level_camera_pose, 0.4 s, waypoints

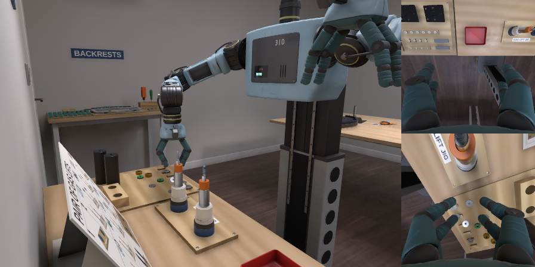R -93 283 865, 0 100 0, -98 0 -21, 39, tips 19 -28 131, 19 28 131, -19 27 131, -19 -27 131. L 242 3 448, 0 100 0, -51 0 86, 112, tips 19 66 131, 19 -66 131, -19 -66 131, -19 66 131. Base. Camera 416, 0 21 98, 100 0 0
R477571466500600500402500479039t500500500i500500500m500500500r500500500 L561501362500600500449500586112t500500500i500500500m500500500r500500500 B500500500

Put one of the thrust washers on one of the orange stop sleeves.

R471598482500600500415500448039t500501500i500498500m500499500
